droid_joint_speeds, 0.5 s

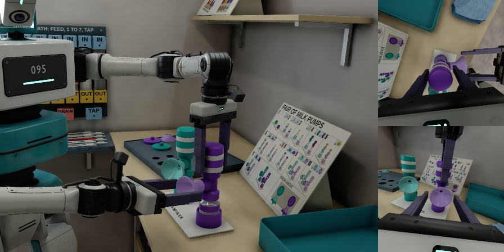R joints 54 31 -77 87 -38 15 -84, 547 87 126, 34 92 -17, 94 -34 0, 83. L joints 91 25 -82 66 87 -98 25, 578 170 175, 1 0 -100, -27 -96 0, 77. Torso joints 379. Base. Camera 999 -733 529, -46 85 -25, 87 49 3

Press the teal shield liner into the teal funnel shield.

[0.03, 0.31, 0.01, 0.24, 0.08, 0.11, 0.13, 0.27, 0.21, -0.04, 0.01, -0.10, 0.12, -0.16, -0.04, 0.40, -0.001, 0.000, 0.000, 0.000]
